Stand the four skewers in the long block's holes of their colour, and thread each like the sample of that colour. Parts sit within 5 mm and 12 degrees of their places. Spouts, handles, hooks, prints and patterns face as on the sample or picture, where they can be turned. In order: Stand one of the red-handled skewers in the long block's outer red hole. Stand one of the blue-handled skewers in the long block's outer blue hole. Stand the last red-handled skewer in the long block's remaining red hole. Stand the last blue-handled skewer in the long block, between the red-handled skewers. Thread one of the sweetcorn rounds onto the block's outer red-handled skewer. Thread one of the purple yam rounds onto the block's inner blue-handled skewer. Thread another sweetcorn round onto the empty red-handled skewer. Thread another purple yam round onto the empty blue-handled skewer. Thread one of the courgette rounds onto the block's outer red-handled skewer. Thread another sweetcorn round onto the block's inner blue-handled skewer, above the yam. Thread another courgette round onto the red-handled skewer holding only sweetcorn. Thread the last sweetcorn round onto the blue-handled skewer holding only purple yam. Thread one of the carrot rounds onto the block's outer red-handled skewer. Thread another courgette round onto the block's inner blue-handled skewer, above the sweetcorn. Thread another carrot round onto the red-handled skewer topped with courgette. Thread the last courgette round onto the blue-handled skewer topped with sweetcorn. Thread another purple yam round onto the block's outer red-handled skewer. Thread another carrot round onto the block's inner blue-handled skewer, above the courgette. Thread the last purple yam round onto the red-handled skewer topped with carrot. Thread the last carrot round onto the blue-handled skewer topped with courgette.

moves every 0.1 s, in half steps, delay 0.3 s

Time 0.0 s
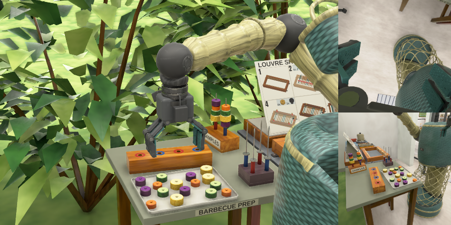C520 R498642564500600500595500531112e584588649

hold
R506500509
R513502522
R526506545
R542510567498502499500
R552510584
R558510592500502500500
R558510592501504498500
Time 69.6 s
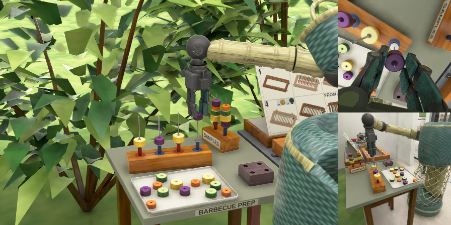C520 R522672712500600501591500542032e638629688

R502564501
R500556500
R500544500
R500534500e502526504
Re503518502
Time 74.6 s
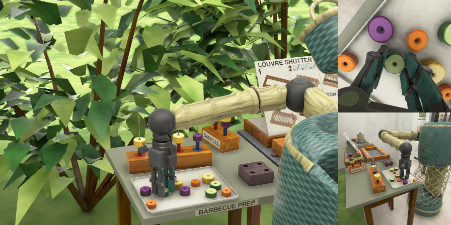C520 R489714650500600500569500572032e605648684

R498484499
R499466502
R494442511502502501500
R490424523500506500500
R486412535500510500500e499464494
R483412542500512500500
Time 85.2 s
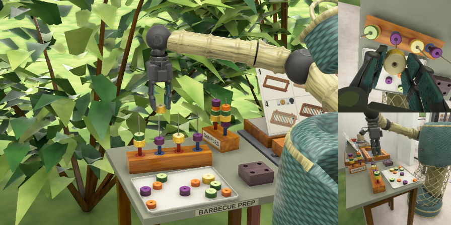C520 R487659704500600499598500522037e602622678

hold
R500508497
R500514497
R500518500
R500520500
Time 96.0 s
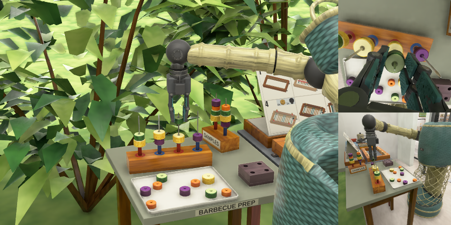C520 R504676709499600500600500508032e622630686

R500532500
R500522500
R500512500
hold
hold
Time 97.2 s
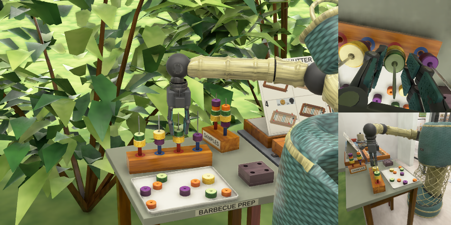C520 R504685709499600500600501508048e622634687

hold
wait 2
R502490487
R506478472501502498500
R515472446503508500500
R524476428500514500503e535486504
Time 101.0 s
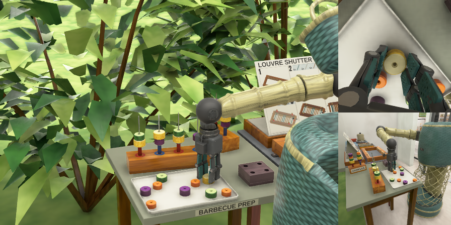C520 R528713671500600500575500433037e646640691

R498436506500494500500
R498414513500488500500e505464494
R497400520500480500500e506460492
R495398529500474500500e502460491
R492398537498468499500e497460490
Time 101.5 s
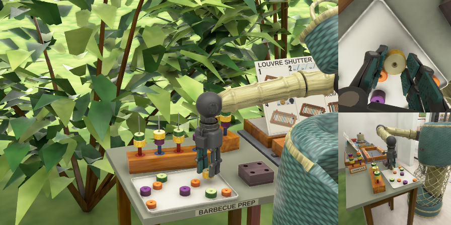C520 R528705672500600500576500435037e646636690

R490402543500466500500e494464491
R490408553500466500500e492468491
R489414562500466500500e486474492
R486424572500466500500e479482494
R484440584503466500500e476486495
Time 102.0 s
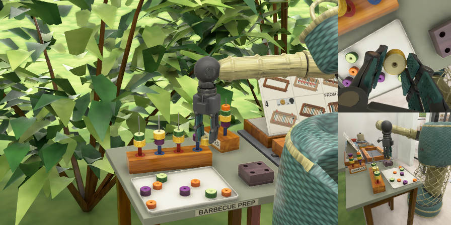C520 R526675682500600500591500459037e646624687

R484462591503472500500e472496497
R485482589503478500500
R490500570502484501500
R493506545502492501500
R496506522
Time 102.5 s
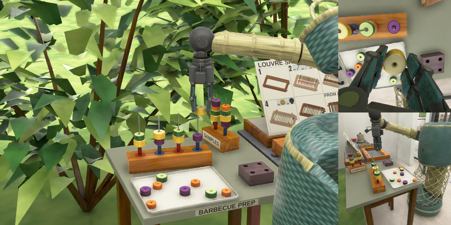C520 R523659701500600499599500486036e641621686

R498502506503500500500
hold
hold
R500508497
R500514497
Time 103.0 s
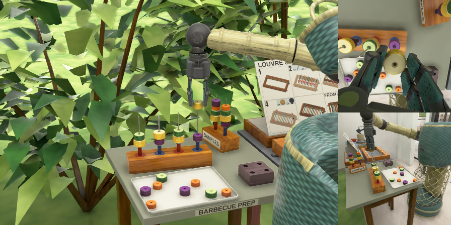C520 R522660713500600500600500494036e637622686

R498518499
R498520499
R500528497
R501534498
R500536500
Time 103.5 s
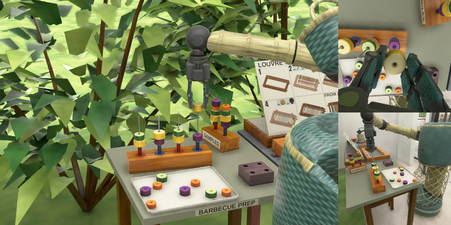C520 R521663712500600500600500494036e638624687

R499532502
R499522502
hold
hold
R500528503
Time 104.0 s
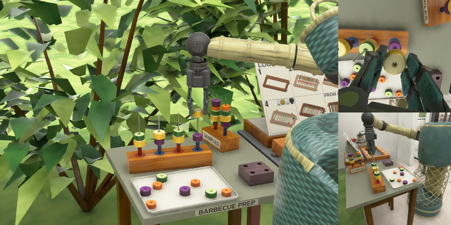C520 R521668712500600500600500494036e638626687

R500544503
R500560503
R500570500
R500568500
R500562500
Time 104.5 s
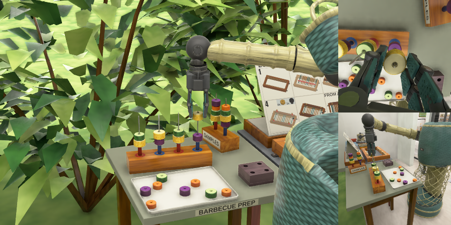C520 R521672712500600501600500493036e639629688

R502550501e502530507
R502538501
R500524500
R500516500
hold
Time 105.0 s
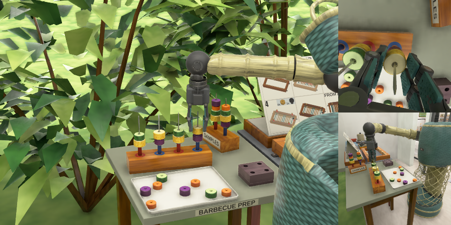C520 R521685712500600500600500493036e640635690

hold
R500508500
R500502500498500499515
hold
R500500500
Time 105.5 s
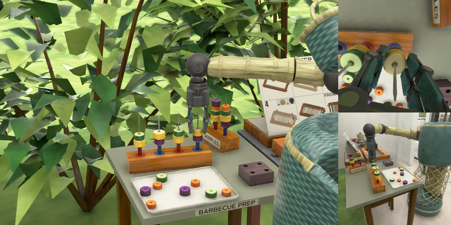C520 R521685712500600501600500493036e640635690

hold
hold
hold
R499488494
R498472483
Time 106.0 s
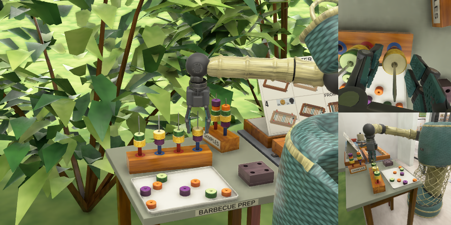C520 R521685712500600500600500493052e639635690

R494452465
R487440448500500500488
R478444430
R468460416
R460484410
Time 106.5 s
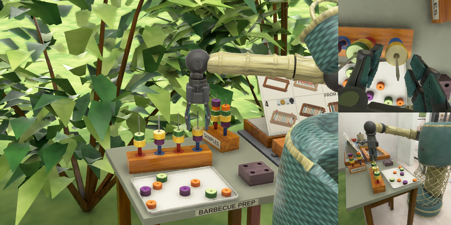C520 R521680708500600500600500493052e639632689

R456506406e459500494
R455524411
R454534415
R456542416
R456548419
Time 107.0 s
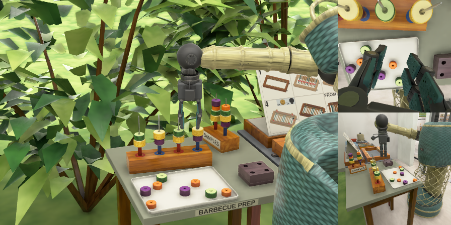C520 R511673683500600500600500493040e629626686

R455552421
R455554423
R456556426
R457558427
R457560427e444532488
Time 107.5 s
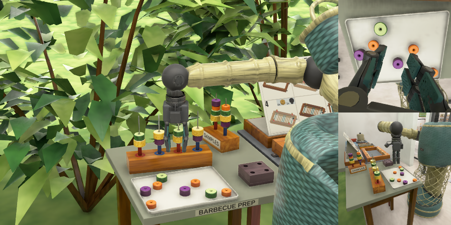C520 R498685661500600500600500493040e615629684

R457558427e441536485
R459554431
R464548435
R473532449
R483518467
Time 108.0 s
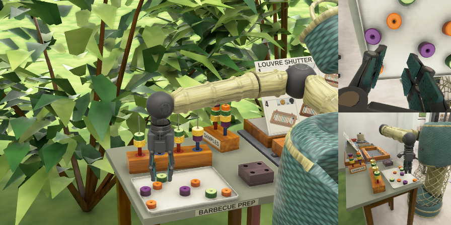C520 R486701641500600500600500493040e598637680

R492508484
R498502496
hold
hold
R497504498
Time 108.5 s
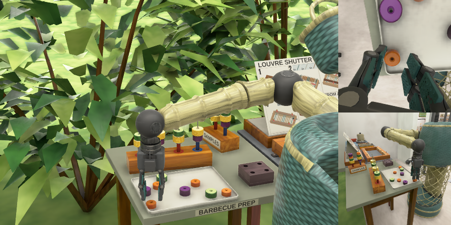C520 R481708632500600500600500493040e592639677

R494512495
R495516496
R498518499
R500518500
R500516500
R500510500
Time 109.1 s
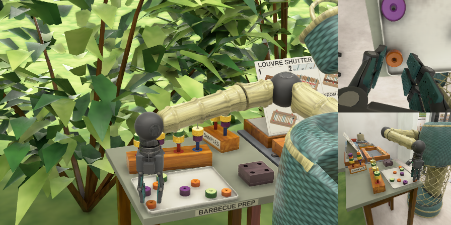C520 R480710631500600500600500493040e591641677

hold
hold
R500500500500498500485
hold
hold
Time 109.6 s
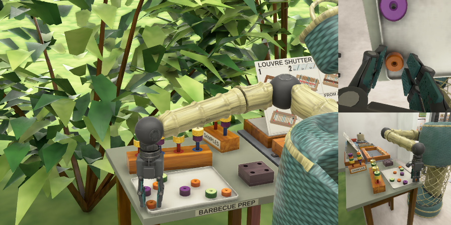C520 R480713631500600500600500493040e590642677

hold
hold
R501500498500502500496
hold
hold
hold
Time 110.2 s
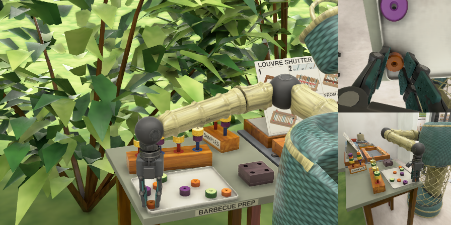C520 R480713631500600500600500494028e590642677

R500486500500498500490
R498468503
R497446518
R495430534
R491422551
R489424564
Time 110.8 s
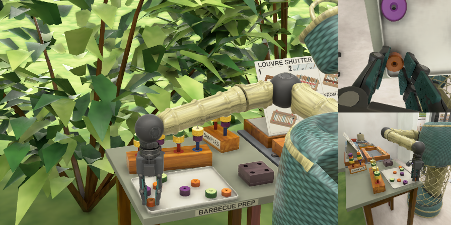C520 R480709632500600500600500494027e591639677

R488426572
R489430574
R488434576
R486436578
R487440580e495484494
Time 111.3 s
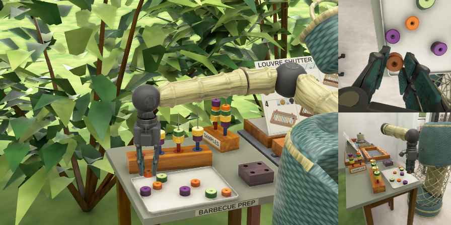C520 R477688648500600499600500494027e595630677

R487442583
R486446585
R486448585
R485454589
R486460592
